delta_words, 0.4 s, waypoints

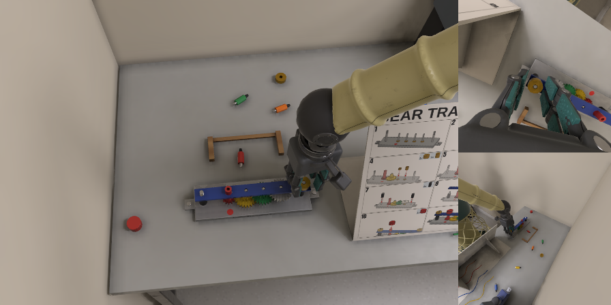R 140 750 330, 1 100 -1, -96 1 -28, 35. Camera 829, -2 89 46, 100 2 0

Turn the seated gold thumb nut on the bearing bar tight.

R left 1 ccw 29 close 21
